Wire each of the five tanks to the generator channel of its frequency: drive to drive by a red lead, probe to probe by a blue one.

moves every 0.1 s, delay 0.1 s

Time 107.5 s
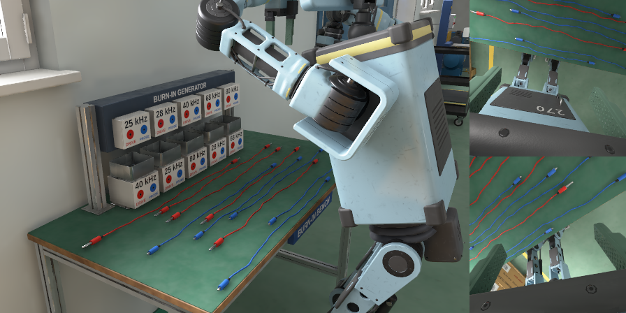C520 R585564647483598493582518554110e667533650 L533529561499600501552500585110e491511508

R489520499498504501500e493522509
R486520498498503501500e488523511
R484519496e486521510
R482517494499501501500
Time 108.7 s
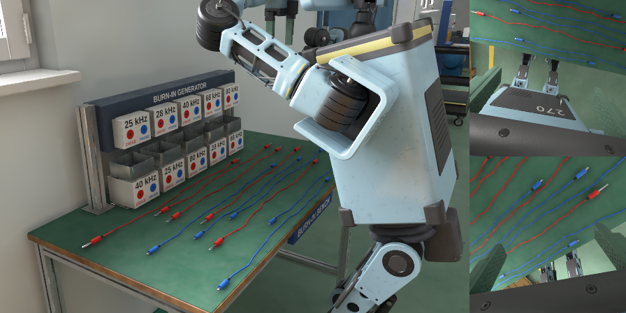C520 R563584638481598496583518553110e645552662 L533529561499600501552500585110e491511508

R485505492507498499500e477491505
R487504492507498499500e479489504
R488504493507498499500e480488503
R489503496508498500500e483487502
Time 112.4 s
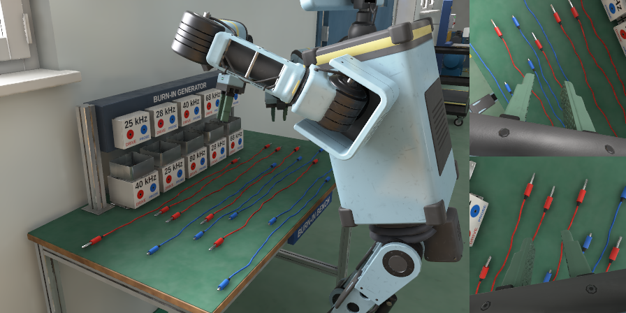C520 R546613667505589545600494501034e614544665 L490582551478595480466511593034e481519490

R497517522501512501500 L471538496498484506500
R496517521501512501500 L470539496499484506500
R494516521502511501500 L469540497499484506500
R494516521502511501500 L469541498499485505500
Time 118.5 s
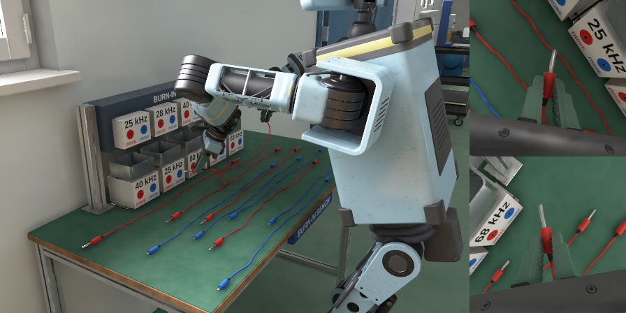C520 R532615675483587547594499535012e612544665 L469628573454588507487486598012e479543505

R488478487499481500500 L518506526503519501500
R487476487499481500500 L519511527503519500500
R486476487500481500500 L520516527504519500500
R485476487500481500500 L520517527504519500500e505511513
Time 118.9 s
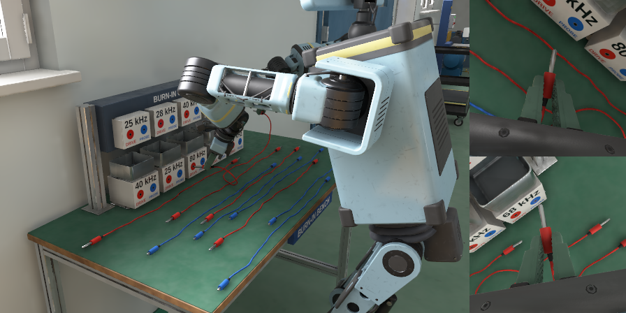C520 R526604669469587539578499563012e616540664 L478632587458587526519480596012e481546509

R485476488500481500500 L518518527504519501500
R484480491499483500500 L513516526503517501500
R481483496499485500500 L507515524503515500500
R480491501500489500500 L498513520502511500500
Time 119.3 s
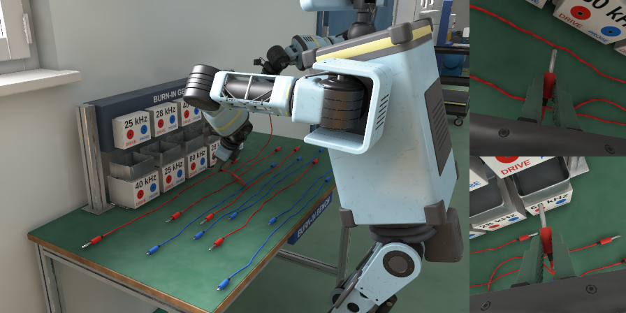C520 R518594665460587529559500581012e615537664 L484639598466585540543477587012e483551515

R481496505500492500500e488496498 L491510516502508500500
R485500506500495500500 L490506511501504500500
R490500505 L492503507501502500500
R496502503 L496502503
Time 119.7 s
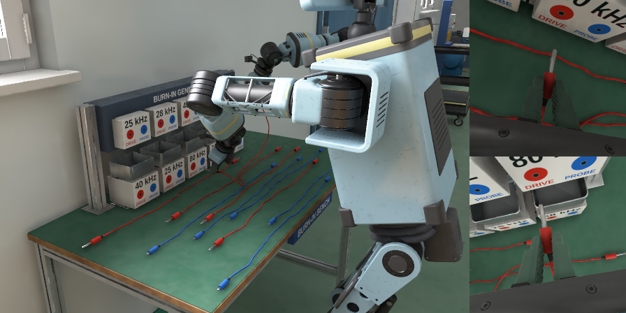C520 R512594667458587526552500585012e611536663 L480642603469584544550475583012e484554516

R499500501
hold
hold
hold
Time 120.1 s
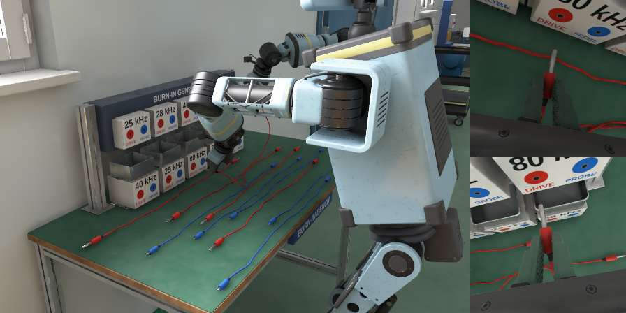C520 R512594667458587526552500585012e610536663 L479642603469584544550475583012e484554516

hold
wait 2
R497500502 L495500502
R493500505 L491499505
R490501507 L486499508
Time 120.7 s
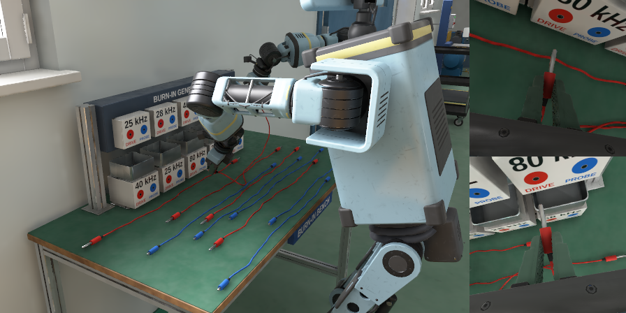C520 R511594667458587526552500585012e610536663 L479642604469584544550475583012e485554517

R488501509 L483499509
R488500508 L485499508
R489500506 L488499507
R491500506 L490499506
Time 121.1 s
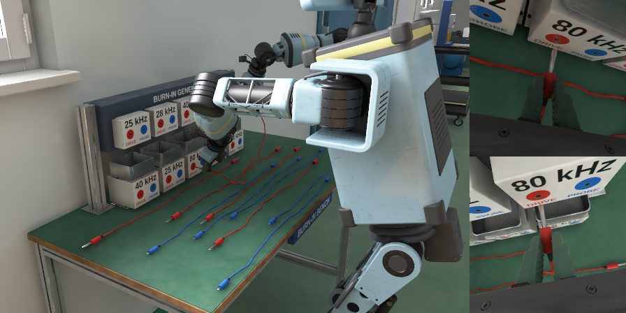C520 R506594671458587526552500585012e604537662 L472642607469584544550475583012e486556518

R491500506 L491500506
R491500506 L491500506
R491500505 L491500506
R491500506 L491500506
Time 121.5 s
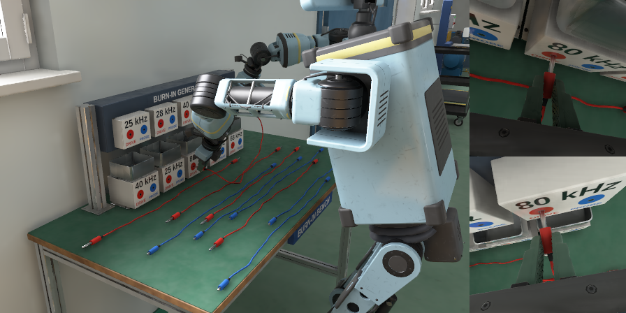C520 R502594673459587526552500585012e601537661 L468642610469584544550475583012e487557520

R489500507 L489500507
R488500507 L488500507
R487500509 L487499508
R484500511 L484499510
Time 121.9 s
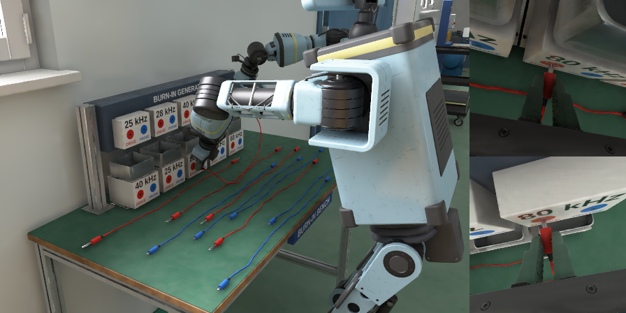C520 R500594674460588525552500585012e598537661 L466642611470585544550475583012e488558521

R483501511 L483500511501500502500
R486501509 L485500509
R485500509 L485500509
L485500510
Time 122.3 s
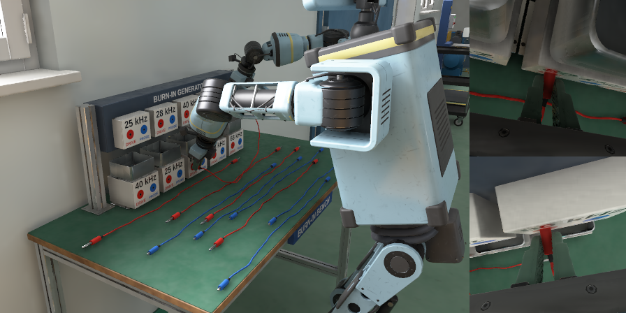C520 R498594676460588525552500585012e595538660 L464642612471586543550476583012e489560523

hold
R488501508
hold
hold
R486501508 L485500509
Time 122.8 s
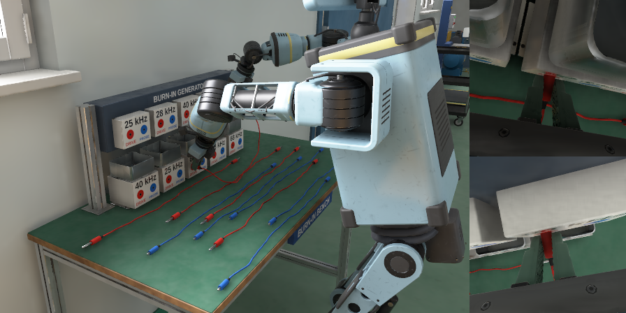C520 R497594676460588525552500585012e594538659 L463642613471586542550476583012e489561523

R485501510 L484500510
R484501510 L483500511
R483501511 L483500511
R482501511 L482500511
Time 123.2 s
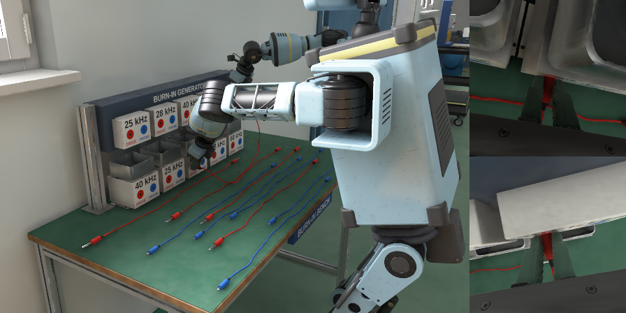C520 R497594677461589525552499585012e593538659 L463642613471586542550476583012e490562524

hold
hold
R487501508e502496500 L487499508
R492501505 L492499505
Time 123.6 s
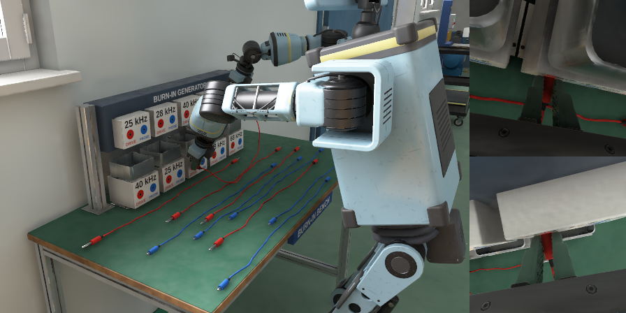C520 R497594677462589524552499585012e592538659 L463642613471586542550476583012e490562524

R497501502 L497499502
R501500500 L500499500e498491498
R501500499 L501499499
R501500499
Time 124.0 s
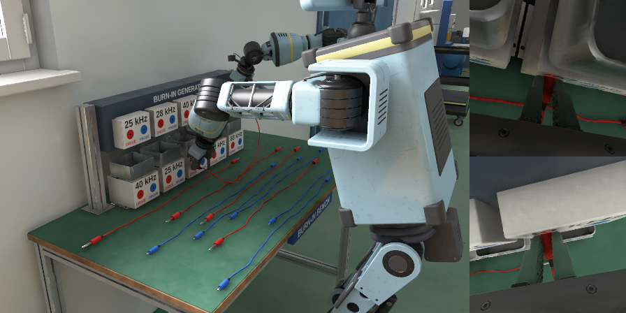C520 R497594677459587526552500585012e596537660 L463642613469585544550475583012e488559522

hold
hold
R501500499500499500514 L501499499500500500514
hold
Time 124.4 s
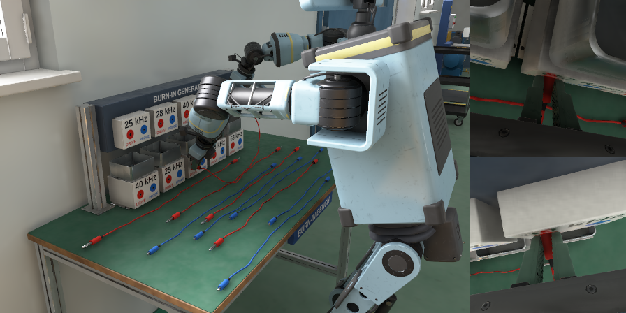C520 R497594677458587526552500585012e597537660 L463642613469584544550475583012e488558522

hold
hold
R501500500
R501499500 L500499499
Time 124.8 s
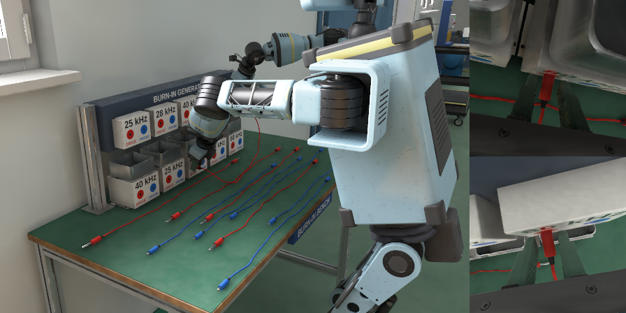C520 R497594676458587526552500586026e597537660 L463641612469584544550475583026e488558522

R503496498 L503496497
R506492496 L505492494
R511487494 L509488491
R515483491 L513484487
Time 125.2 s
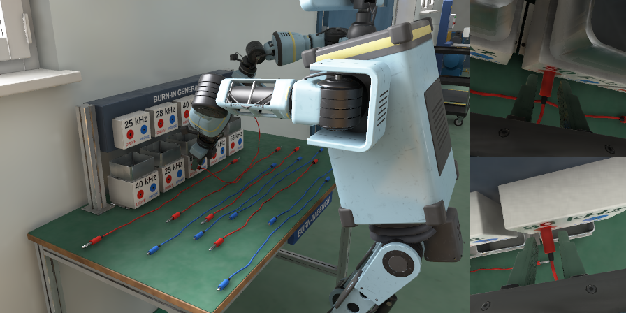C520 R499592675458587526552500586026e600535661 L465639611469584544550475583026e487554520

R520481489 L518480483499500500500
R525483488500500499500 L524480479498500500500
R529486487 L530481475497500500500
R533488486499500499500 L536482472496501500500
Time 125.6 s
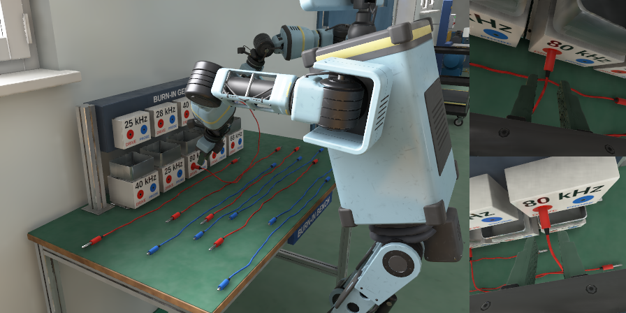C520 R507585671458587526552499586026e607533662 L472632604469585543550476583026e484547515

R535491487498501498500 L538482471495500501500e499474492
R536494488 L538483470495499501500e502476496
R534498490499504498482 L532487471495498501508e502480496
R530504494500507499500 L521490474496495500500
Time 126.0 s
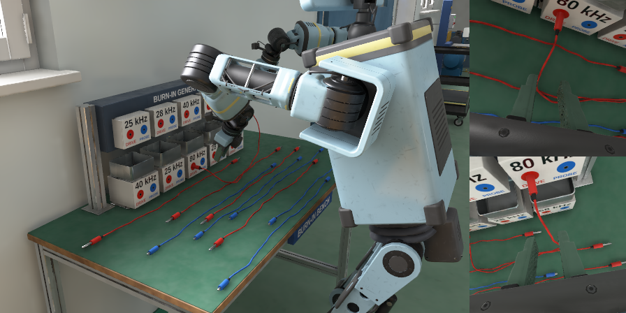C520 R522581665460588525552500585026e620533664 L488624592468587538550482584026e483536511

R525513499500511499500 L509495477497491500500
R521519504500515499500 L498499481497488500500
R518523507500517500500 L490502483497487500500
R516525509501518500500e504505501 L486502483498486500500
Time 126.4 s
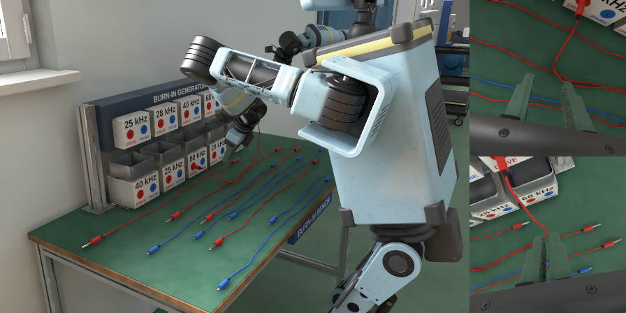C520 R534587665466589532568499574007e628537664 L493622581463588528538487592034e483533509

R517526509501519500500e502505501 L486502483498485500500
R517526508501519500500e500506501 L486503483498485500500
R517526508500519500500 L485503484498485500500
R517525508500519500500 L485501484498485501500
